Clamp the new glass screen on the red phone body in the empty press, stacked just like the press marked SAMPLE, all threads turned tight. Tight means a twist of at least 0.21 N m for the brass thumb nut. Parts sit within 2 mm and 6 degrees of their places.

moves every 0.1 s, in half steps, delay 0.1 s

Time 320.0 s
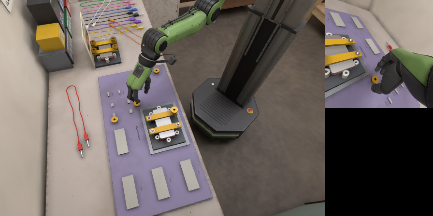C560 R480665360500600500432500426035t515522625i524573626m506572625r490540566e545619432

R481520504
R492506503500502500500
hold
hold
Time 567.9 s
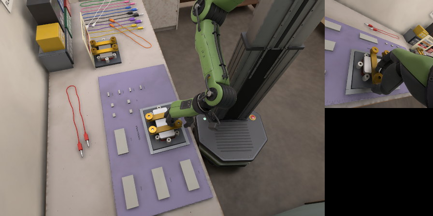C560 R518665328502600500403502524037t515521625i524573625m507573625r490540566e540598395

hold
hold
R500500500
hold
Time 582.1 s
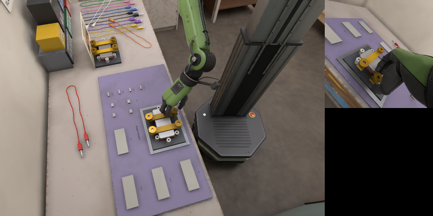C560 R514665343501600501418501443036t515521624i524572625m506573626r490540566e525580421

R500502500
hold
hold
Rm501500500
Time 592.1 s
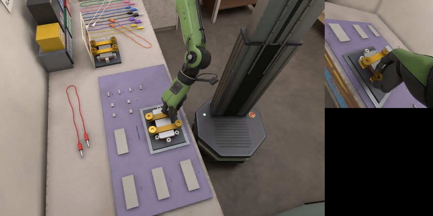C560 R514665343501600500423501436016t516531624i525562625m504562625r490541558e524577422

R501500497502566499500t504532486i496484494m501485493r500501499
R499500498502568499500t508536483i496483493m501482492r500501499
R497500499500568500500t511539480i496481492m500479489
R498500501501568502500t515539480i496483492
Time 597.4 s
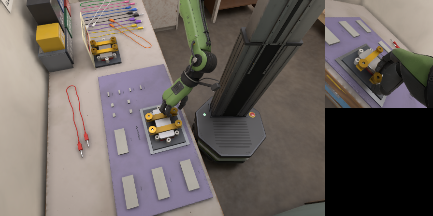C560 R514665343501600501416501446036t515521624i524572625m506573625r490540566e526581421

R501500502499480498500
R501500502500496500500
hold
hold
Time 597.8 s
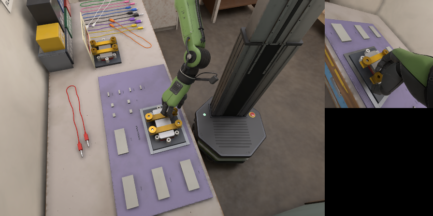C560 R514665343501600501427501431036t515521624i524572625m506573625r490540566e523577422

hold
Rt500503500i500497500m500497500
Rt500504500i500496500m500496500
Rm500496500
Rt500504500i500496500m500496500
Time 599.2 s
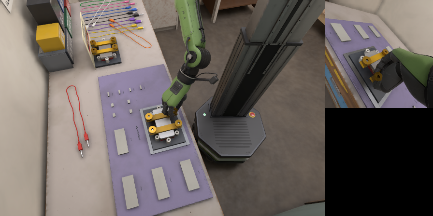C560 R514665343501600501427501432018t515530624i524564625m506564624r490540564e523577422

Rt506540480i496478492m499480491r500500497
hold
Rr500500497
hold
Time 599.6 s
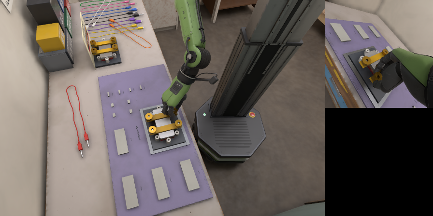C560 R514665343501600501427501432017t514531624i526563625m506562625r490540561e524577422

R502500499500504500500t507540479r500501497
R502500499500526500500
R501500497501550497500
R501500497502564499500r500501498
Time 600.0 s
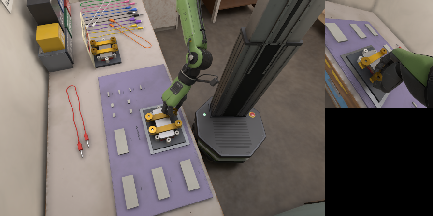C560 R514665343501600501419501441017t512531624i526562625m506563625r490541558e525578422

R501500497502568499500
R501500497502570499500t514541479i495482492m499479490r500501499
R499500498500568500500t518540479m499478489r500501499
R500500500501568502500t521540479
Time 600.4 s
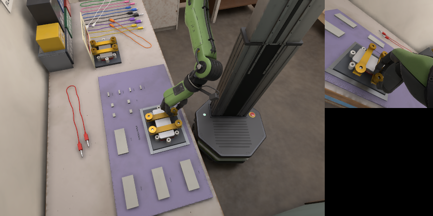C560 R515665342502600500401502485014t505532623i525559624m503563625r490542556e532589417

R498500501501564502500
R498500501501542502500
R499500503
Rt520540479m501477488
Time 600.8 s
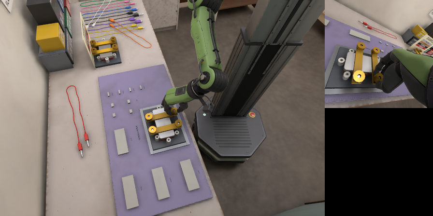C560 R514665342501600500402501520014t507532623i525558624m504564625r490543555e538596409

hold
hold
R500500500500500500500t521540478i495483492
hold
hold
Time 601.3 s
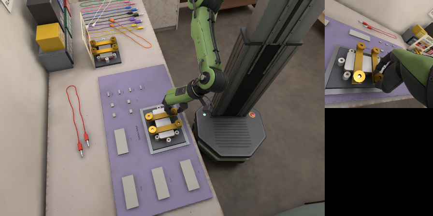C560 R515665342501600499402501520014t509532623i524559624m500563625r490543555e538596409

hold
Rt514526490i497489496m504486494
Rt502505499i500498499m501497499
Rt500499500i500501500m499501500
R499500503t500498500i500502500m499502500
Rt501497500i500504500m499503500
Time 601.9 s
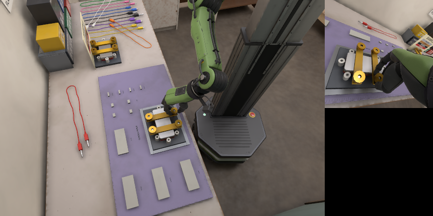C560 R514665341501600499402501520018t508529623i524560624m500565625r490543555e538596409

Rt502493500i500507500m500506500r500499502
Rt505490500i500511500m503507500r500499505
Rt505493501i499511501m503504500r500497506
Rt504498501i499505501m504502500r500498506
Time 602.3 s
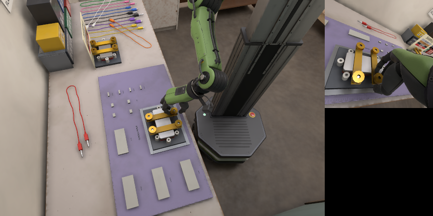C560 R514665342501600500402501520034t511521624i524570625m502571625r490542559e538596409

Rm503500500r500499505
Rm503500500r500500504
Rt501501500
hold
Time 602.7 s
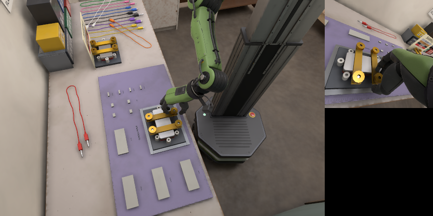C560 R514665342501600500402501520036t514521624i524573625m506572625r490540565e538596409

Rr500500501
hold
R501498502500494500500
R501496504500474500500
R499496506502456499500
R501496504500448500500
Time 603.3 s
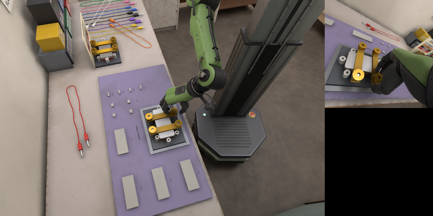C560 R514664342501600500400501508036t515521624i524573625m506572625r490540566e537595411

R501496502500446500500
R500498500500446500500
R500500500500446500500
R503502501499448498500
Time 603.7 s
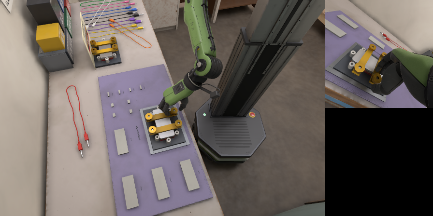C560 R514664343501600501405501470036t515521624i524573625m506572625r490540566e531587418

R503504501499448498500
R501506502500448500500
R500504500500454500500
R500502500500474500500
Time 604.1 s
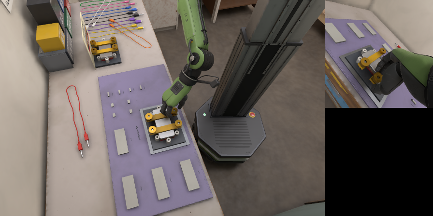C560 R514665343501600501422501437036t515521624i524573625m506572625r490540566e525579422

hold
hold
hold
Rt500504500i500496500m500496500
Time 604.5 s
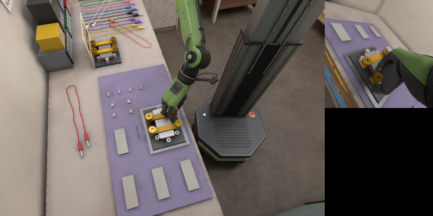C560 R514665343500600501427501432036t515521624i524573625m506572625r490540566e524577422

Rt500505500i500495500m500495500
Rt500505500i500495500m500495500
Rt500505500i500495500m500495500
Rt500504500i500495500m500495500
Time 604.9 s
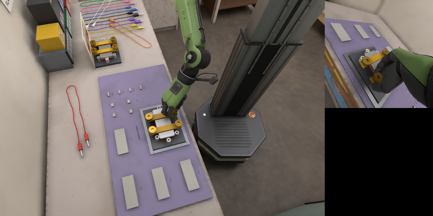C560 R514665343500600501427501432026t515526624i524567625m506567625r490540566e524577422

Rt500504500i500495500m500495500
Rt500501500i500499500m500499500
Rt502516495i499492497m500493497r500500498
Rt504532487i498484494m500485493r500500497
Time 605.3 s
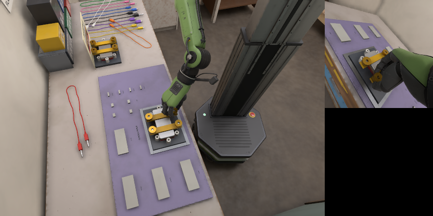C560 R514665343500600501427501432022t515528625i524565626m506565626r490540566e524577422

Rt505542478i497478491m499480489
Rt505540479r500500497
Rt505541479i496477491m499480490r500500497
Rt506540479
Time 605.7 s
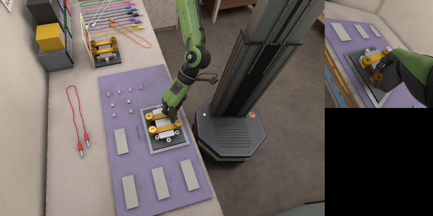C560 R515665343500600501427501432016t514532624i525563625m505563624r490540562e524577422

Rr500500497
hold
R502498499499504498500i494480492r500501497
R501498497499526498500
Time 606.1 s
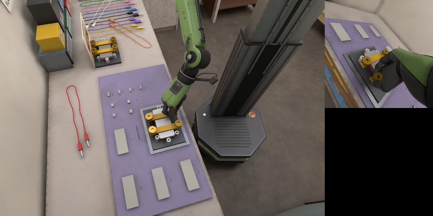C560 R514665343500600501427501432016t515531624i527562625m507563625r490540559e524577422

R502498496502550499500
R502498496502564499500t508541479m498479490r500501498
R501498497502568499500
R499498498500568500500t514541479m496477489r500501499
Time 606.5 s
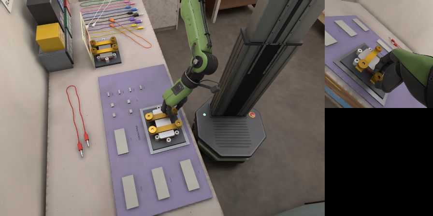C560 R514665343502600501408502462016t509531623i527561625m510564625r490542557e528584420

R501498497500568500500
R501500497501568502500t519541478m493477488r500501500
R502500499501564502500t522541478
R503500501501542502500t526541477m493476487
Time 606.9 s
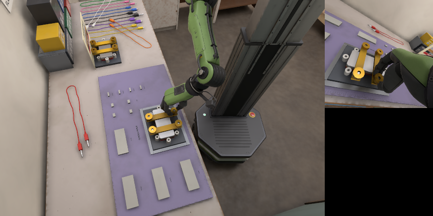C560 R514665342501600500400501508012t501533622i526557624m512564625r490543556e535593413

hold
Rt529540478m493475487
hold
Ri493482492m498479489
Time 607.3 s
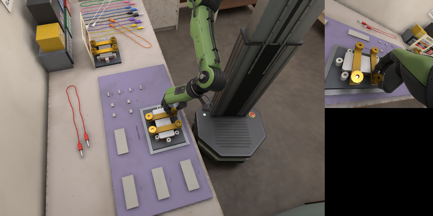C560 R514665343500600500402501520010t502534622i527558624m508561624r490543556e537596410

hold
R500500500500500500500i493480490m500482490
Rm505488494
Rt524538478m502498500
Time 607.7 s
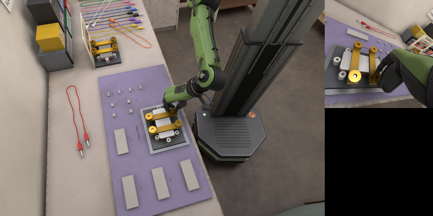C560 R514665345500600500402500520003t507537621i518561625m505549619r490543556e537595410

Rt511536481i502480492m499493498
R497500475
Rm500492496
Rt512535481i504479492m501491495
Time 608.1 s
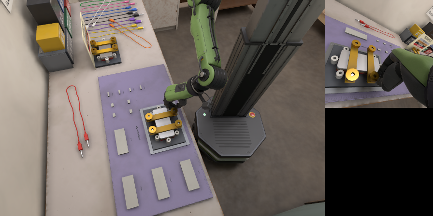C560 R514665346500600501402500521000t508540621i516558624m504549620r490543556e537595411

Rt512534481m502492496
Rt508522489i504484494m501495497
Rt502504497i502497498m498499499
Rt500497499i500501499m497502500
